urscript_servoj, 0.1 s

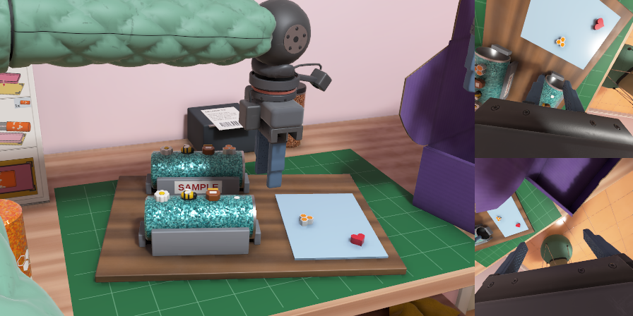R joints 115 39 -95 103 -69 97 -116, 730 -122 1073, 0 0 -100, 0 -100 0, 110. L joints 112 46 -108 107 104 -84 -12, 750 200 915, 0 0 -100, -94 -34 0, 37. Torso joints 480. Camera 29 249 1276, 90 0 -43, 1 -100 4
servoj([2.0098, 0.6783, -1.6501, 1.7930, -1.2007, 1.6860, -2.0190]) # right
rq_move(0) # right
servoj([1.9622, 0.7951, -1.8848, 1.8693, 1.8147, -1.4631, -0.2053]) # left
rq_move(169) # left
set_torso([0.480])

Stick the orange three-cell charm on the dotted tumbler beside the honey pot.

servoj([2.0105, 0.6788, -1.6497, 1.7957, -1.2009, 1.6853, -2.0170]) # right
servoj([1.9352, 0.7150, -1.8967, 1.8306, 1.8089, -1.4226, -0.0441]) # left
